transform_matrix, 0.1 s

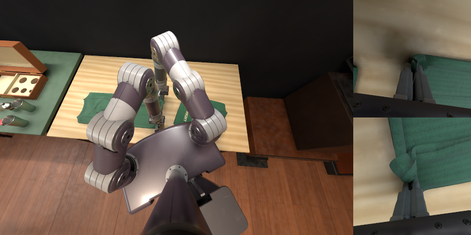R 462 -123 46, 4 6 -100, 49 87 7, 4. L 272 -12 46, 4 6 -100, 50 86 7, 7. Base. Camera -7 -24 836, 32 -15 -94, -42 -91 0
right matrix: -0.869 0.494 0.042 0.462 0.495 0.867 0.061 -0.123 -0.006 0.074 -0.997 0.046; gripper: 0.004
left matrix: -0.865 0.500 0.042 0.272 0.501 0.863 0.057 -0.012 -0.008 0.071 -0.997 0.046; gripper: 0.007
base: 0.000 0.000 0.000

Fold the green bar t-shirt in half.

right matrix: -0.869 0.493 0.044 0.468 0.495 0.866 0.070 -0.113 -0.004 0.082 -0.997 0.065; gripper: 0.000
left matrix: -0.865 0.499 0.049 0.277 0.502 0.862 0.074 -0.001 -0.005 0.088 -0.996 0.064; gripper: 0.006
